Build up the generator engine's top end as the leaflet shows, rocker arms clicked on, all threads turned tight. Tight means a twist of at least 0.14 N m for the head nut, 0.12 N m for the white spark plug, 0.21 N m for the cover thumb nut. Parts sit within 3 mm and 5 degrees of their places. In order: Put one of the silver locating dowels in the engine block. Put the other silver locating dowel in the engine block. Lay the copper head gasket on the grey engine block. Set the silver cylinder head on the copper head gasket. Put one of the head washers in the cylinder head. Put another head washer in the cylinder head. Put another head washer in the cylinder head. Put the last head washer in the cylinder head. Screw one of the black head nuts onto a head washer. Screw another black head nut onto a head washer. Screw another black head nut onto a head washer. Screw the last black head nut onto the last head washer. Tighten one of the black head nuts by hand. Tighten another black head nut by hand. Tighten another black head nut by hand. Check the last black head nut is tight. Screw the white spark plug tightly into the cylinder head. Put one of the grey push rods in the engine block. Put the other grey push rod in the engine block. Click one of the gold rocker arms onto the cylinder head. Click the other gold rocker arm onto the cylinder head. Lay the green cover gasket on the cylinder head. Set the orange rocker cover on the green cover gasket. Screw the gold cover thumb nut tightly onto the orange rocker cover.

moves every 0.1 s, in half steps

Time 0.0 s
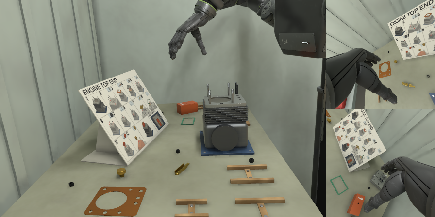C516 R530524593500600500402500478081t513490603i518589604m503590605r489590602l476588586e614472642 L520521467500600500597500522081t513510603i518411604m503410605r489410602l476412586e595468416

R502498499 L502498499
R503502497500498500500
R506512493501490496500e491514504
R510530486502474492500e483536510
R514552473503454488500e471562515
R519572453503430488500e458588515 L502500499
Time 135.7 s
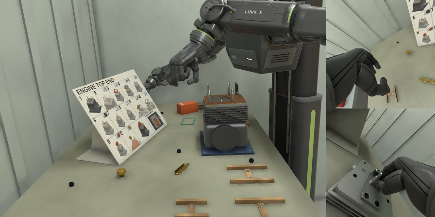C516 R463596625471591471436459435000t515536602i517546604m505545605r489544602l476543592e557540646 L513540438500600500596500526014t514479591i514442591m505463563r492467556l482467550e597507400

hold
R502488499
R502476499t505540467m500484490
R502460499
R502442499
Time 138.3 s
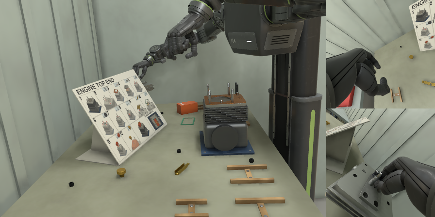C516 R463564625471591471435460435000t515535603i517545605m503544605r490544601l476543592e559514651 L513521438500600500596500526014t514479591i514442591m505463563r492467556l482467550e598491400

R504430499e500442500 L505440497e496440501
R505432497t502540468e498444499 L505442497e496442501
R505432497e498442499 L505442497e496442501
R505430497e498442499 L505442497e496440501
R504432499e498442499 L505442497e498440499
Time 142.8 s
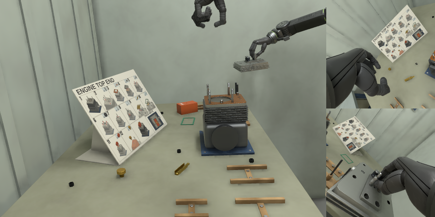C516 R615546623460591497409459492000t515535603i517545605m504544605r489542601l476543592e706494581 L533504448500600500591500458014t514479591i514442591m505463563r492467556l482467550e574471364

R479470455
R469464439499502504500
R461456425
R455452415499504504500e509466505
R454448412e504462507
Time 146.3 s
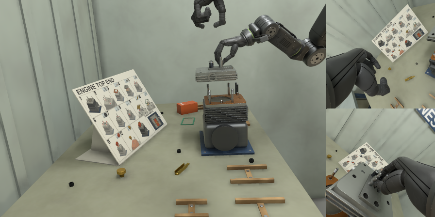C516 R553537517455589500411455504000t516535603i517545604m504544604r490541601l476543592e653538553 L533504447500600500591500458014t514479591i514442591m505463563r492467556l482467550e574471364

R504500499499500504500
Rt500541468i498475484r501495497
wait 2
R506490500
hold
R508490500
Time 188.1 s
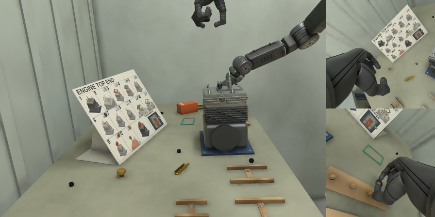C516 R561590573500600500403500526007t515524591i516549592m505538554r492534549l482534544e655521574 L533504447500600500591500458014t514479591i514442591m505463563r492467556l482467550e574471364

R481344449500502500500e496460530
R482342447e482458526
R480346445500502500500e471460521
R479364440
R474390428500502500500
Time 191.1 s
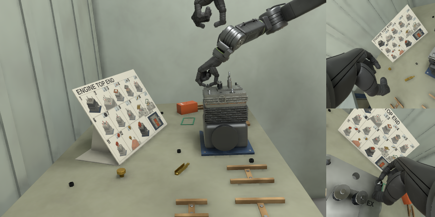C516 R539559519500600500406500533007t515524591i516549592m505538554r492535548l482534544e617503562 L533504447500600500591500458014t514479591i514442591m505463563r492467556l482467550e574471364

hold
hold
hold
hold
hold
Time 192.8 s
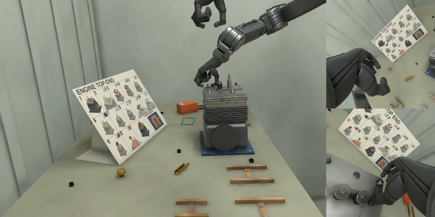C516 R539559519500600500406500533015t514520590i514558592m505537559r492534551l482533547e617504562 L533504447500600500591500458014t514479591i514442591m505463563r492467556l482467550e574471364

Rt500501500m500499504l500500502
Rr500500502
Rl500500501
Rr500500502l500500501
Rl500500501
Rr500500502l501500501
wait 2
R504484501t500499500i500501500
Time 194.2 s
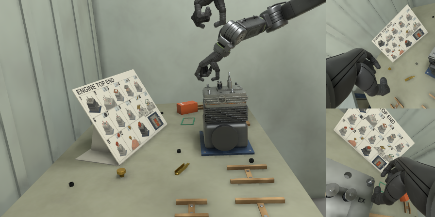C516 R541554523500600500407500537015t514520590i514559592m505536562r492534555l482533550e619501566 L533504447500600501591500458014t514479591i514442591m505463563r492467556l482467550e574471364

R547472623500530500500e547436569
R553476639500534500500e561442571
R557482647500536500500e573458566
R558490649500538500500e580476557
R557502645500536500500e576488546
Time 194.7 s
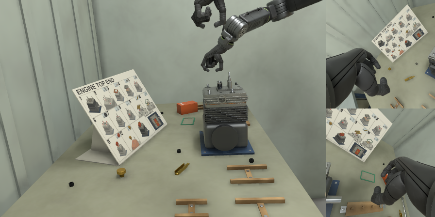C516 R549550547500600500416500555015t514520590i514559592m505536562r492534555l482533550e632491580 L533504447500600501591500458014t514479591i514442591m505463563r492467556l482467550e574471364

R555518638500534500500e569496536
R548550619501530498500e554512521
R539584598501524498500e535526508
R531614581502520499500e522548494
R528632572502518501500e513558485
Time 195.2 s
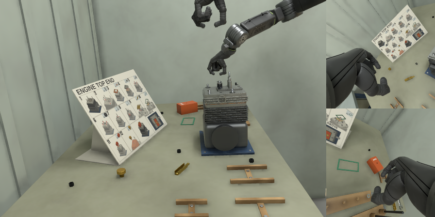C516 R559561573500600500431501572015t514520590i514559592m505536562r492534555l482533550e642494585 L533504447500600500591500458014t514479591i514442591m505463563r492467556l482467550e574471364

R527642566502516501500e504562478
R528644562502516501500
R525636559499514502500
R523624552499514502500
R519598543
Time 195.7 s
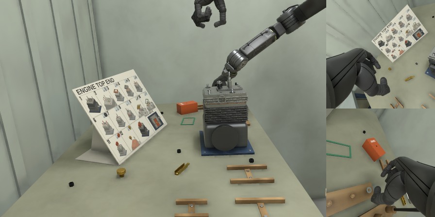C516 R563588586500600500439501579015t514520590i514559592m505536562r492534555l482533550e643506580 L533504447500600500591500458014t514479591i514442591m505463563r492467556l482467550e574471364

R515572529502508501500
R508542515
hold
hold
R502500501
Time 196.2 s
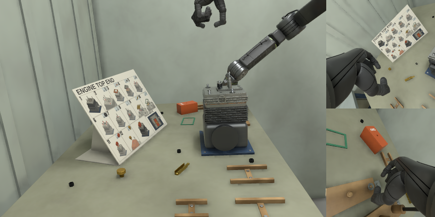C516 R565598590500600500442500581015t514520590i514559592m505536562r492534555l482533550e641511576 L533504447500600500591500458014t514479591i514442591m505463563r492467556l482467550e574471364

hold
hold
R501512502
R501526502
R501540502
R503546503
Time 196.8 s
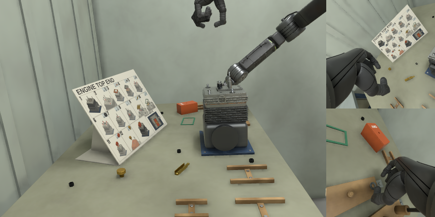C516 R565602591500600500442500581015t514520590i514559592m505536562r492534555l482533550e640513574 L533504447500600500591500458014t514479591i514442591m505463563r492467556l482467550e574471364

R504544501
R502536501499502502500
R502524501
hold
R502502501500500500500
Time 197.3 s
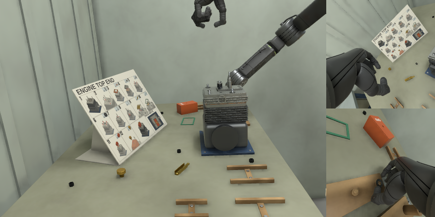C516 R565608591500600500443500582015t514520590i514559592m505536562r492534555l482533550e638517570 L533504447500600500591500458014t514479591i514442591m505463563r492467556l482467550e574471364

hold
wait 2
Rt500503500i500497500
Rt500505500i500495500
Ri500495500
Ri501495500
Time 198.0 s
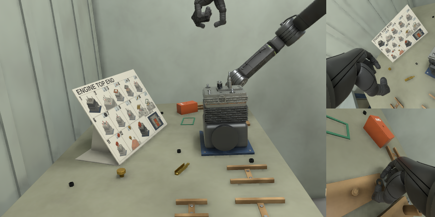C516 R565608591500600500442500582009t514524590i515554592m505536562r492534555l482533550e638517570 L533504447500600500591500458014t514479591i514442591m505463563r492467556l482467550e574471364

Ri501495500
Rt500497500i501495500
Ri500495500
Rt501501499i500499499
Rt501505499i500498498m500500498r500500498l500500498
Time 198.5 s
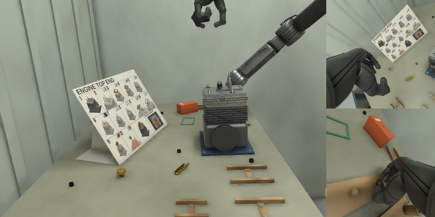C516 R565608591500600500442500582008t514522590i515550591m505536562r492534555l482533550e638517570 L533504447500600500591500458014t514479591i514442591m505463563r492467556l482467550e574471364

Rm500500497
Rt500505499i501496499r500500498
Ri501495498m500500497r500500498l500500498
Rm500500497r500500498
Rr500500498l500500498
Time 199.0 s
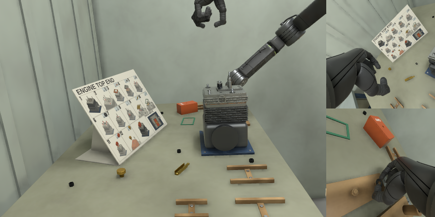C516 R565608591500600500442500582007t514524591i515551592m505536558r492534552l482533547e638517570 L533504447500600500591500458014t514479591i514442591m505463563r492467556l482467550e574471364

Ri500496498m500500497r500500498l500501498
hold
Rt500504498i501496498m500501498r499501498
R502498499
R502484499e499486510
R501466496500498500500
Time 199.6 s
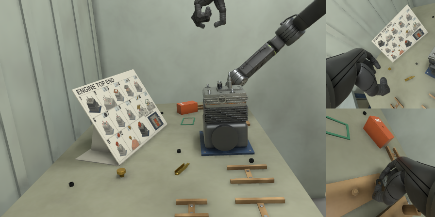C516 R565607591500600500442500582007t514524591i515551592m505537554r491535549l482534545e638516571 L533504447500600500591500458014t514479591i514442591m505463563r492467556l482467550e574471364

R497434482500494500500
R493408465500490500500
R489380449500486500500
R486364438500484500500e520432547
R483352433500482500500
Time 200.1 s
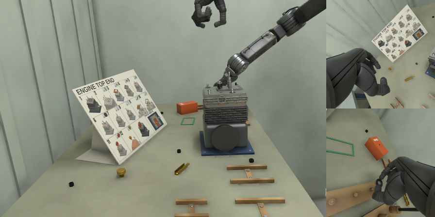C516 R562587583499600500436499577007t514524591i515551592m505537554r491535549l482534545e642507579 L533504447500600500591500458014t514479591i514442591m505463563r492467556l482467550e574471364

R484346431500480500500
R484344429498480499500
R483344427498478499500
R482350422498476499500e486440515
R479364413501474498500
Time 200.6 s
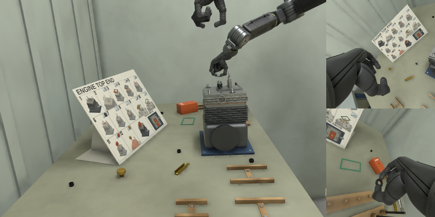C516 R559559570499600500427499568007t514524591i515551592m505537554r491535549l482534545e644495585 L533504447500600500591500458014t514479591i514442591m505463563r492467556l482467550e574471364

R472396393501468498500
R466432370501464498500
R460464352500458500500e427496465
R459484341500456500500e419504455
R458494337500454500500e414506445
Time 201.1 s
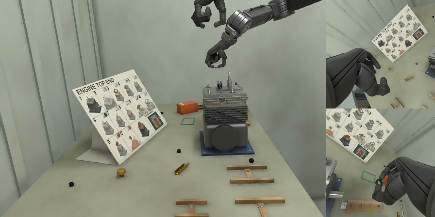C516 R551546542500600501411500546007t514524591i515551592m505537554r491535549l482534545e632491581 L533504447500600500591500458014t514479591i514442591m505463563r492467556l482467550e574471364

R456498336498454499500e412508436
R456498336498452499500
R458500339498454499500
R464502355499458502500
R470508377499466502500
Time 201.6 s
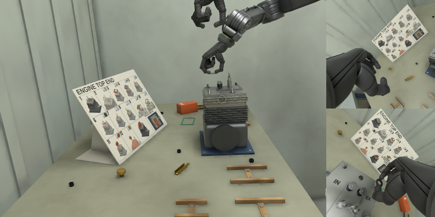C516 R543546510500600501401500516007t514524591i515551592m505537554r491535549l482534545e615493566 L533504447500600500591500458014t514479591i514442591m505463563r492467556l482467550e574471364

R481522418499476502500
R491532452e480514467
R498526479
R500514494499496502500
hold
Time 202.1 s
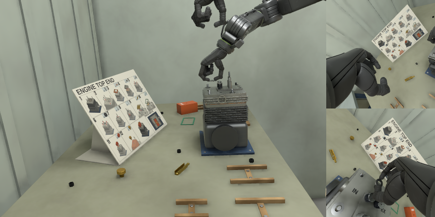C516 R541551501500600500400500508007t514524591i515551592m505537554r491535549l482534545e611495559 L533504447500600500591500458014t514479591i514442591m505463563r492467556l482467550e574471364

hold
hold
R496502484
R490506470498502499500
R484510454
R483514450
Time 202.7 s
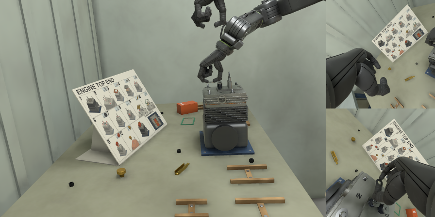C516 R539552498500600500400500508007t514524591i515551592m505537554r491535549l482534545e609496556 L533504447500600500591500458014t514479591i514442591m505463563r492467556l482467550e574471364

R488520461
R494522478
R500522492
R502520499
R502518501
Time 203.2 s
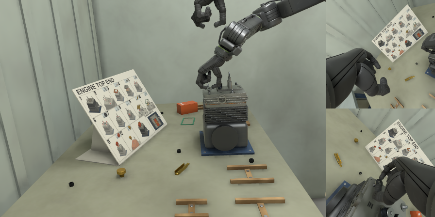C516 R537555493500600500400500508007t514524591i515551592m505537554r491535549l482534545e607499551 L533504447500600500591500458014t514479591i514442591m505463563r492467556l482467550e574471364

R502516501
R502514501
R504514501
R504510501
hold
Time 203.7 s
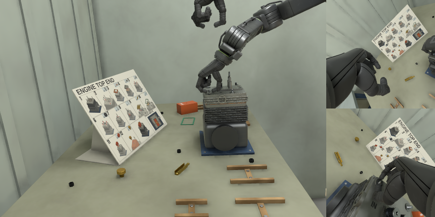C516 R537559492500600500400500508007t514524591i515551592m505537554r491535549l482534545e607501550 L533504447500600500591500458014t514479591i514442591m505463563r492467556l482467550e574471364

hold
hold
hold
Rt500502499i500498500
Rt501500500i500499500
Rt500499500i500501500
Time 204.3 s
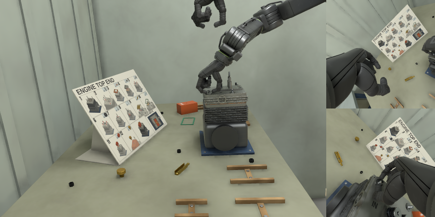C516 R537559493500600500400500508007t514524591i515551592m505537554r491535549l482534545e607501550 L533504447500600500591500458014t514479591i514442591m505463563r492467556l482467550e574471364

Rt500498500i500502499
Rt500497500i500503500
Rt499496500i499506500m500499504r500499502l500499502
Rt500498500m500500505r500499504l501498502
Rm500500505r500500503l501498503
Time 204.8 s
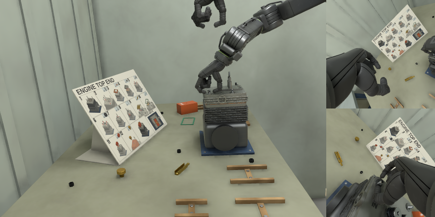C516 R537559492500600500400500508013t514521591i515555592m505537556r491534550l482533546e607501550 L533504447500600500591500458014t514479591i514442591m505463563r492467556l482467550e574471364

Rm500500504r500500503
Rm500500503r500500503
Rr500500502l500500501
Rm500500501r500500502
hold
Rl500501501
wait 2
Rl500500501 Li500499502
Lt501505507i499493509
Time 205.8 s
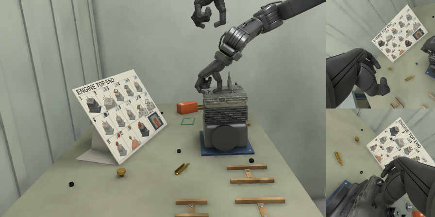C516 R537559493500600500400500508014t514520591i514557592m505537562r492534556l482533550e607501550 L533504447500600500591500458014t514479591i514442592m505463563r492467556l482467550e574471364

Lt500516513i498481513
Lt501525512i499475510
Lt500525506i500480504
Lt499516501i501488499
Lt498508499
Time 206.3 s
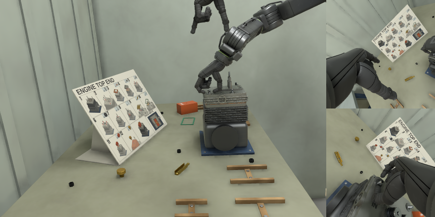C516 R537559493500600500400500508014t514520591i514557592m505537562r492534556l482532550e607501550 L533504447500600500591500458058t514508604i513413604m505463563r492467556l482467550e574471364

hold
hold
R502482501 L509516505500508500500t500491501i500506501
R503464503e494478507 L517536507500516500500t500489501i500512501
R513440514500502500500e498466522 L528570510500532500500t500487501
R524422527500504500500e506456539 L539602515500544500500t500489500i500511500
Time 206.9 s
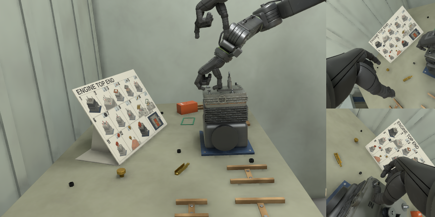C516 R537556493500600500400500508014t514520591i514557592m505537562r492534556l482532550e607498551 L534507448500600500589500453047t513501605i513421605m505463563r492467556l482467550e575472363

R535398545500506500500e513428560 L548628520500558500500t500489500i500513500
R545380560500508500500e516386571 L554644521500564500500t500488500i500513500
R551368570500510500500e523344575 L558654522500568500500t500489500i500512500
R554364573501510498500e532334565 L560658523502570501500t500491500
R558362576501510498500e548338559 L560658523502572501500t500493500
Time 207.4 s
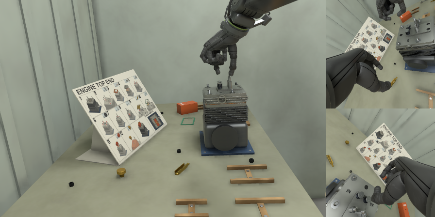C516 R545532504499600500401499513014t514520591i514557592m505537562r492534556l482532550e610477564 L544537452500600500559500419019t513483605i513439605m505463563r492467556l482467550e577479362

R560368581501510498500e567358558 L560660523502572501500t500497500i500504500
R569390594501512498500e585378559 L560660523502570501500t500500499i500501500
R580420609499516498500e604414566 L560660523499570502500t501489497i501512497m500500499r500500499l500500499
R590452623499518498500e622452576 L560658523499570502500t500498500i500501500m499500500r500499500l501500500
R597476631499518498500e631484574 L558656522499570502500t501490498i501509498m500500499r500500499
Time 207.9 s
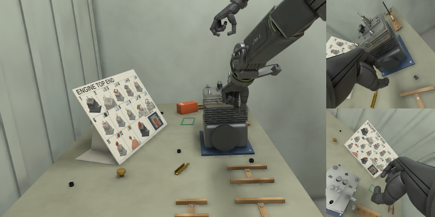C516 R558512523499600500402499522014t514520591i514557592m505537562r492534556l482532550e627454578 L555569457500600500514500401007t513475603i514448604m505463562r492466555l482467549e571489370

R600490634501518498500 L554648521502566501500t499504501i499495501m500500501r500500501l500500501
R599496636501518498500 L548636520501562502500i499496501
R599498636501518498500 L539610515501550502500
R600500634501518498500 L530580512501536502500
R596500626501516498500 L519546507499522502500
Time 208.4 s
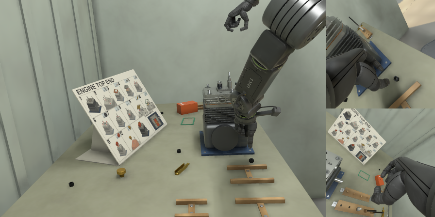C516 R576511550499600500406499534014t514520591i514557592m505537562r492534556l482532550e658458591 L564595461500600500475501403012t513478604i513443605m505463563r492466556l482467550e564501385

R587500613501516498500e640536512 Lm500500499r500500499
R570500592502512499500e610526501
R550500566502510499500e577524499
R529500537e542512497
R514500518e519508499
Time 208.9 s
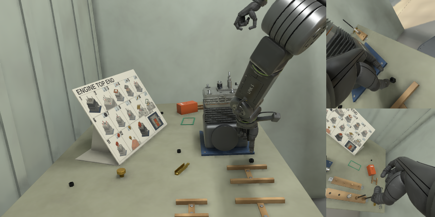C516 R589511567500600500409500541014t514520591i514557592m505537562r492534556l482532550e679464592 L565598461500600500470500405013t513479604i513443605m505463562r492466555l482467550e564503387

R507500506
hold
hold
L502498499
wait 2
R501498498 L501500498
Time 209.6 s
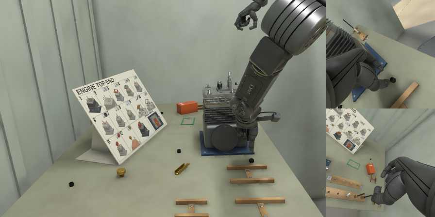C516 R590511569500600501409500542014t514520591i514557592m505537562r492534556l482532550e680465592 L565598461500600500470500405013t513479604i513443605m505463562r492466555l482467550e564503387

R501498496 L501500496
R501498496
L501498498
hold
hold
L501512498
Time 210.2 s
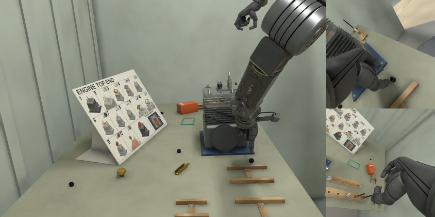C516 R590511569500600501409500542014t514520591i514557592m505537562r492534556l482532550e680465592 L565598461500600500470500405013t513479604i513443605m505463562r492466555l482467550e564503386

L501524498500502500500
L501538498500504500500
L499546498
L499544498500504500500
L501538498
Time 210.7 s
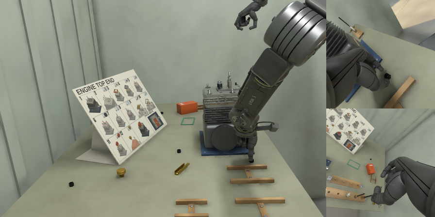C516 R590511569500600501409500542014t514520591i514557592m505537562r492534556l482532550e680465592 L565605461500600500468500405013t513479604i513443605m505463562r492466555l482467550e566508389

hold
L501512498
hold
L502500499
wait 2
Lt500497500i500503500
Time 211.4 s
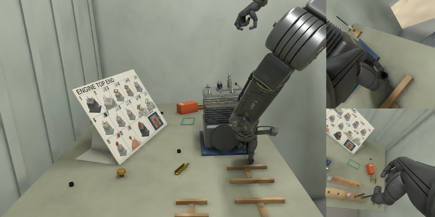C516 R590511569500600500409500542014t514520591i514557592m505537562r492534556l482532550e680465592 L565608461500600500468500405013t513479604i513443605m505463562r492466555l482467550e567511389

Lt500495500i500505500
Li500505500
Lt500496500i500505500
Lt500496500i501505500
Lt500496500i501506500
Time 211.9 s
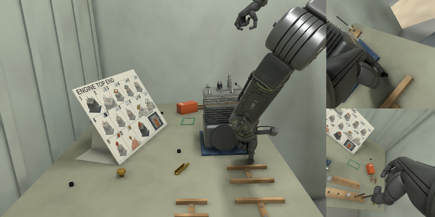C516 R590511569500600501409500542014t514520591i514557592m505537562r492534556l482532550e680465592 L565608461500600500468500405005t513473604i513449606m505463562r492466555l482467550e567511389

Lt500499500i500502499
Lt501495498i501506497m500500499r500500499l500500499
Lt501491497i501509496m500500497r500500497l501500498
hold
Li501508498m500500497l501499498
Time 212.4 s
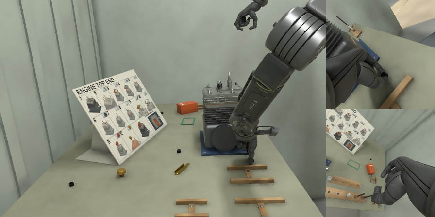C516 R590511569500600501409500542014t514520591i514557592m505537562r492534556l482532550e680465592 L565608461500600500468500405003t513473604i513451605m505463560r492466553l482467549e567511389

Lm500500497r500500498l501500498
Lr500500498
Lm500500497r500500498l500500498
hold
L501496498m500500498r500500498l500500498
L501484498m500500498r500500498l500500498
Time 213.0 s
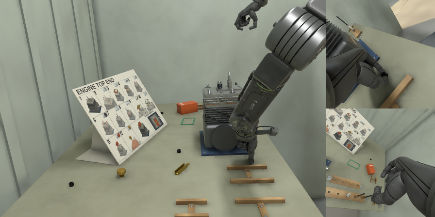C516 R590511569500600501409500542014t514520591i514557592m505537562r492534556l482532550e680465592 L565608461500600500468500405003t513472604i513451605m506463555r492467550l482467545e567511389

L501468498e487472494
L502440499e481452486
L501414498m500499498r500499499l500499499e477434477
L502384499
L502362499
